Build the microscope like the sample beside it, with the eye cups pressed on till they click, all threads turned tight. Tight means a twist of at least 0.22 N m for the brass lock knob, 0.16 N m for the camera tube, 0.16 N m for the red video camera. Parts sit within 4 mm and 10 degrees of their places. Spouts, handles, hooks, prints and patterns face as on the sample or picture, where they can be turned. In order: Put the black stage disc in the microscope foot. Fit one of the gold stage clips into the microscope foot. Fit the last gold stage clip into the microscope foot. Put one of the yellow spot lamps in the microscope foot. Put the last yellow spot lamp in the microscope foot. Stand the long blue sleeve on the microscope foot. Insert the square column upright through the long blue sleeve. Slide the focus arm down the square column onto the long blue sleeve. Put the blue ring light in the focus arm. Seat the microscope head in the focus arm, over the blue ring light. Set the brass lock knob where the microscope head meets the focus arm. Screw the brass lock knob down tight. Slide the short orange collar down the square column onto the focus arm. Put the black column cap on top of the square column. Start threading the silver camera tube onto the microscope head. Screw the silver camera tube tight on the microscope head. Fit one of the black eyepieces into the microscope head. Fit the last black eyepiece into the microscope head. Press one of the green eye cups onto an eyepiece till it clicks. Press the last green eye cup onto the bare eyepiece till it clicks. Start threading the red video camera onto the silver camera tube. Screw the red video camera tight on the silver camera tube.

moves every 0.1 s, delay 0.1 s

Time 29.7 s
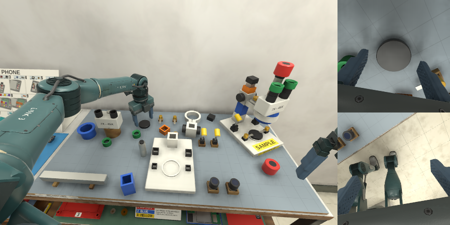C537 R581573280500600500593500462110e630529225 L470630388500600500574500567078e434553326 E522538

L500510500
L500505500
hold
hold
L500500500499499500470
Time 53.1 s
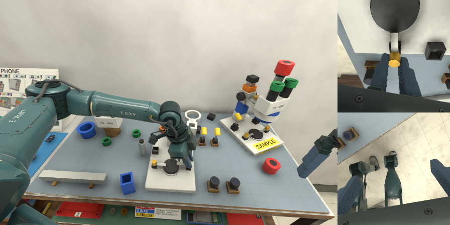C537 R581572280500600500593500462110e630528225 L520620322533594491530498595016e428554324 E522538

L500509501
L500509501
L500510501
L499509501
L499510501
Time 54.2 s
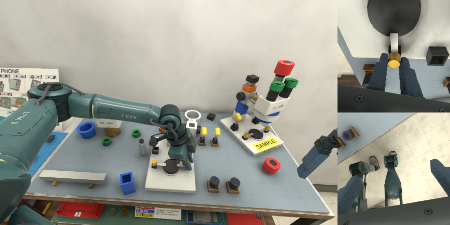C537 R581572280500600500593500462110e630528225 L520622322533594491530499595026e428555324 E522538

hold
hold
hold
L497491501e496492500
L492481502500499500531e491487499
L482474502499496502500
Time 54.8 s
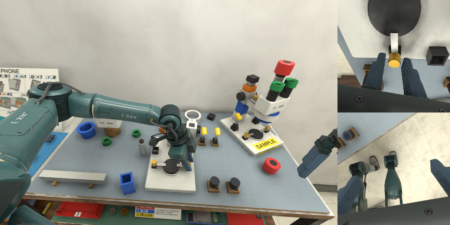C537 R581572280500600500593500462110e630528225 L519620322533594491530498595026e427552324 E522538

L473471500498492504500
L465473500498488507500
L460478499498485508500
L458480498497483509500
L457480498498482509500
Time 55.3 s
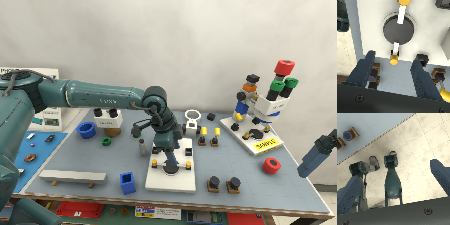C537 R581572280500600500593500462110e630528225 L502606322525597494510503599057e413544319 E522538

L457480498498482509500
L457480498499483509500
L457479498499483509500e475488481
L459480499500483509500
L462481499500484508500
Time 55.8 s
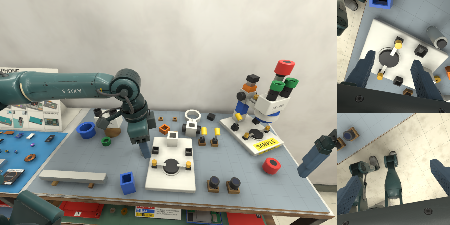C537 R581572280500600500593500462110e630528225 L479595321510599498477504597057e399539309 E522538

L466484499500486507500
L475488499501490505500
L484492499501494503500
L493497499500497502500
L498499500
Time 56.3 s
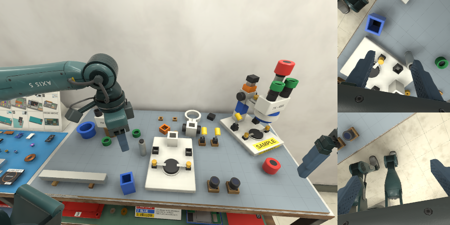C537 R581572280500600500593500462110e630528225 L466588321501600501459500591057e392538303 E522538

hold
hold
B500500501
B500500510
B500500525
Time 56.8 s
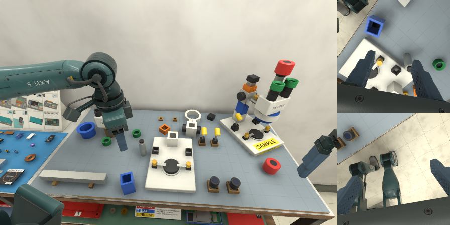C537 R581572280500600500593500462110e630528225 L465588321500600500458500591057e392538303 E522538

B500500543
B500500557
B500500565
B500500567
B500500562
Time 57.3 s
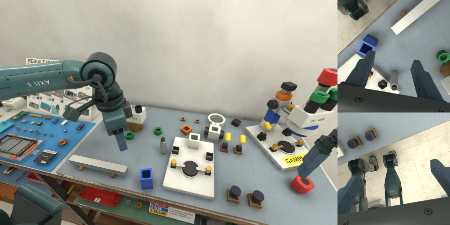C537 R581572280500600500593500462110e630528225 L466588321500600500458500591057e393538303 E522538

B500500553
B500500538
B500500520
hold
hold
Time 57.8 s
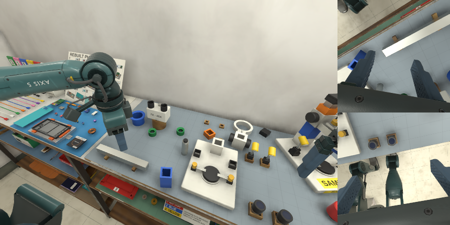C537 R581572280500600500593500462110e630528225 L466588321501600500459500591057e393538303 E522538

hold
hold
hold
E490500
E466500
E438500
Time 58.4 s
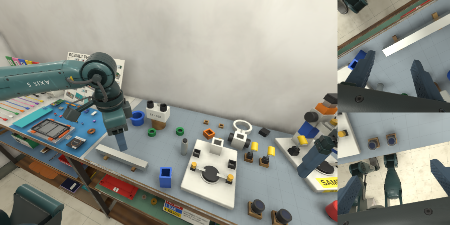C537 R580572281500600500593500464110e630528227 L464588320500600500457500590057e391538301 E521538

E421500
E426500
E450500
hold
hold
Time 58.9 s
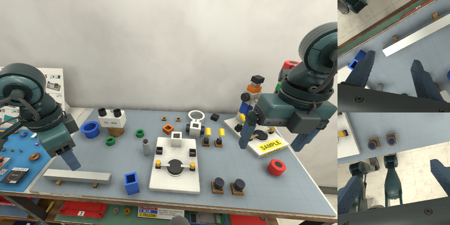C537 R557572304500600500600500497110e622528270 L434588303500600500429500571057e372538260 E501538

hold
hold
hold
hold
R497505508500500500460
R493510518500500500460
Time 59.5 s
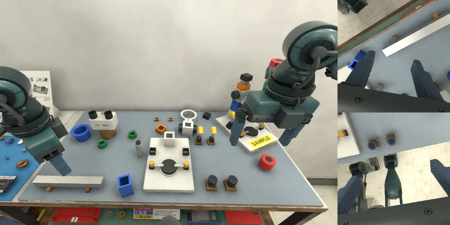C537 R555572307500600500600500499108e620528273 L432588301500600500428500569057e371538258 E500538

R488517530500500500460
R484522539500500500460
R483525544500500500460
R482526547501500500461
R481527548501499500500e469506528
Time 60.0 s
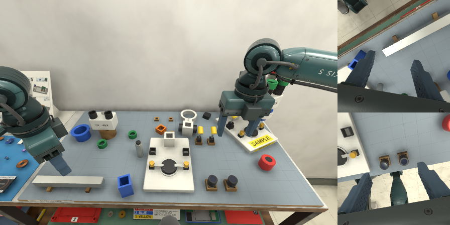C537 R547583327500600499600500499063e609532286 L432588301500600500428500569057e371538258 E500538

R481527548
R481527548
R482527547
R484525542
R486524537
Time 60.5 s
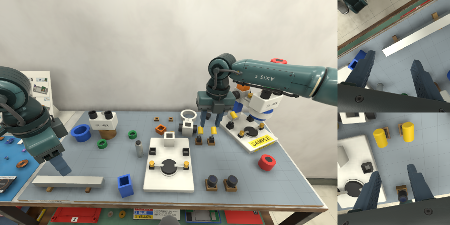C537 R537597351500600499600500500042e590538299 L432588301500600500428500569057e371538258 E500538

R490520525
R495515513
R498508505
hold
hold
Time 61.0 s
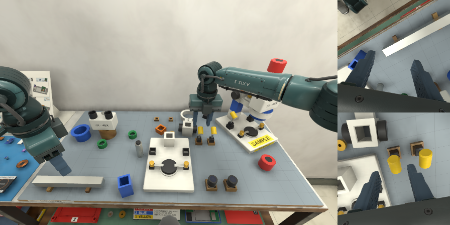C537 R535604358500600500600500500042e583542302 L432588301500600500428500569057e371538258 E500538

hold
R501508500
R502516500
R502523500
R501524501
R500520500
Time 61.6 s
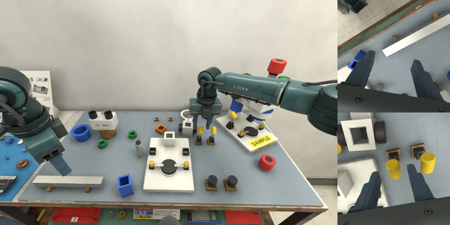C537 R535611358500600500600500500042e583546302 L432588301500600500428500569057e371538258 E500538

R500513500500501500500
R500506500
R500502500
hold
R500500500500500500470
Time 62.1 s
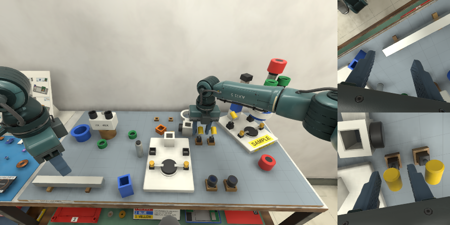C537 R535616358500600500600500499042e583548302 L432588301500600500428500569057e371538258 E500538

hold
hold
hold
hold
hold
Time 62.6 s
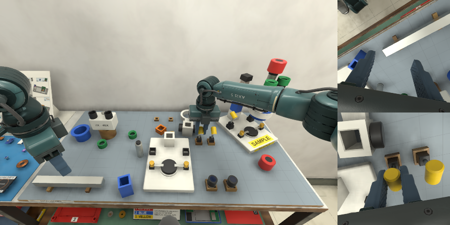C537 R535616358500600500600500499020e583548302 L432588301500600500428500569057e371538258 E500538

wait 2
R500492500
R500484500
R500478500
R499476499
R496473499
